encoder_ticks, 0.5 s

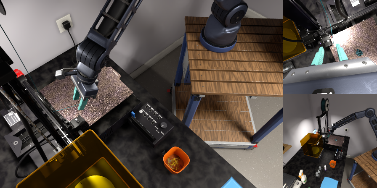R joints -26 33 23 93 -29 34 -149, 782 477 299, 36 24 -90, 54 -84 -1, 40. Camera 538 904 1035, 2 -54 -84, -100 -4 0
1757,2418,2307,3107,1717,2433,349,40

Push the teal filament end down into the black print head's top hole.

1763,2490,2316,3015,1733,2524,325,40
